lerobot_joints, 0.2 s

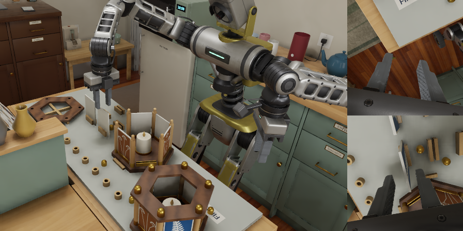R joints 120 30 -126 89 -63 72 137, 490 -168 143, 0 0 -100, -100 0 0, 32. L joints 143 77 -125 106 -75 103 -13, 366 396 232, 0 0 -100, -65 -76 0, 38. Torso joints 416. Base. Camera 1009 726 735, -60 -61 -52, -75 66 8
{"right_j1.pos": 119.6, "right_j2.pos": 30.1, "right_j3.pos": -126.1, "right_j4.pos": 89.2, "right_j5.pos": -62.9, "right_j6.pos": 72.2, "right_j7.pos": 136.9, "right_grip.pos": 29, "left_j1.pos": 142.7, "left_j2.pos": 77.1, "left_j3.pos": -124.7, "left_j4.pos": 106.2, "left_j5.pos": -74.8, "left_j6.pos": 103.1, "left_j7.pos": -12.9, "left_grip.pos": 34, "t1.pos": 416.2, "forward.pos": 0.0, "left.pos": 0.0, "turn_left.pos": 0.0}

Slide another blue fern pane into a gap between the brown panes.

{"right_j1.pos": 119.7, "right_j2.pos": 30.0, "right_j3.pos": -126.2, "right_j4.pos": 89.1, "right_j5.pos": -62.8, "right_j6.pos": 72.3, "right_j7.pos": 136.8, "right_grip.pos": 29, "left_j1.pos": 142.7, "left_j2.pos": 77.1, "left_j3.pos": -124.7, "left_j4.pos": 106.2, "left_j5.pos": -74.8, "left_j6.pos": 103.1, "left_j7.pos": -12.8, "left_grip.pos": 34, "t1.pos": 416.1, "forward.pos": -0.1, "left.pos": 0.0, "turn_left.pos": 0.0}
